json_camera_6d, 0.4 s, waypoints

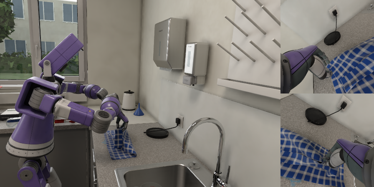R -141 246 1316, -31 94 16, 95 29 13, 0, tips 12 39 125, 22 49 125, 3 52 126, -13 47 122. L -193 195 1534, -3 98 19, -96 2 -28, 26, tips 15 -26 124, 21 -68 125, 4 -67 125, -13 -68 121. Camera 1524, 4 -98 -19
{"right": {"position": [-0.141, 0.246, 1.316], "rotation": [-0.071, -0.192, 0.979, 0.949, 0.290, 0.126], "gripper": 0.000, "thumb": [0.012, 0.039, 0.125], "index": [0.022, 0.049, 0.125], "middle": [0.003, 0.052, 0.126], "ring": [-0.013, 0.047, 0.122]}, "left": {"position": [-0.193, 0.195, 1.534], "rotation": [0.278, 0.190, -0.942, -0.960, 0.020, -0.280], "gripper": 0.026, "thumb": [0.015, -0.026, 0.124], "index": [0.021, -0.068, 0.125], "middle": [0.004, -0.067, 0.125], "ring": [-0.013, -0.068, 0.121]}}

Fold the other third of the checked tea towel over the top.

{"right": {"position": [-0.116, 0.254, 1.325], "rotation": [-0.073, -0.193, 0.979, 0.887, 0.436, 0.152], "gripper": 0.000, "thumb": [0.019, 0.073, 0.109], "index": [0.018, 0.030, 0.116], "middle": [0.005, 0.042, 0.120], "ring": [-0.012, 0.047, 0.122]}, "left": {"position": [-0.193, 0.195, 1.535], "rotation": [0.278, 0.190, -0.942, -0.960, 0.021, -0.280], "gripper": 0.027, "thumb": [0.015, -0.026, 0.124], "index": [0.021, -0.068, 0.125], "middle": [0.004, -0.067, 0.125], "ring": [-0.013, -0.068, 0.121]}}
